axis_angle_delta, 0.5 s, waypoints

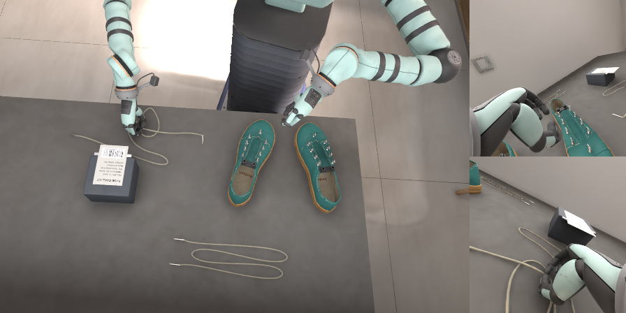R 596 -302 1, 1 32 -95, 100 -4 0, 0, tips 15 32 91, 16 43 92, 6 37 57. L 526 92 171, 21 -46 -86, -97 4 -26, 7, tips 14 -26 91, 15 -53 92, 6 -37 62. Base. Camera 1020 50 1014, -39 -5 -92, -28 96 6

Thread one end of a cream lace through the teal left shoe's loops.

right position: -0.1 0.1 0.1; gripper: 0.0; thumb: 0.0 0.4 -0.2; index: 0.1 -0.4 -0.3; middle: 0.0 0.1 0.0
left position: 0.0 0.0 0.0; rotation: -1.00 -0.02 0.02 0.1; gripper: 0.7; thumb: 0.0 0.0 0.0; index: 0.0 0.0 0.0; middle: 0.0 0.0 -0.1
base: 0.0 0.0 0.0
